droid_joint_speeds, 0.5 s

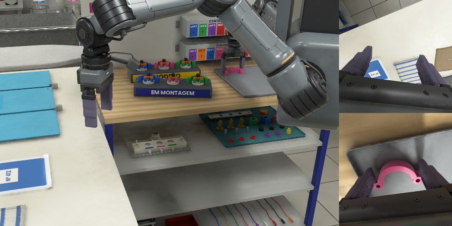R joints -53 114 -14 46 -34 53 -34, 300 -839 24, 0 0 -100, -87 -50 0, 92. L joints 138 -6 126 78 74 52 -154, 529 414 306, 0 0 -100, 0 100 0, 94. Torso joints 381. Base. Camera 144 1347 770, 20 -89 -42, -97 -22 2

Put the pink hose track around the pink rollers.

[0.00, 0.00, 0.00, 0.01, 0.00, -0.01, 0.00, 0.22, 0.00, 0.00, 0.00, 0.00, 0.00, 0.00, 0.00, 0.00, 0.000, 0.000, 0.000, 0.000]
